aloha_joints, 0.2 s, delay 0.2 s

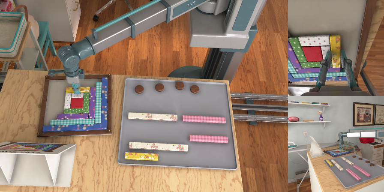R joints -37 88 164 165 0 -88 32, 679 473 36, 0 0 -100, 9 -100 0, 27. Torso joints 660. Camera 373 1256 1220, -1 -54 -84, -100 -3 3
[-0.646, 1.537, 0.164, 0.165, -0.003, -1.541, 0.555, 0.28, 0.660]

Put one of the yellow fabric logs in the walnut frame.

[-0.647, 1.536, 0.164, 0.165, -0.003, -1.540, 0.556, 0.38, 0.660]
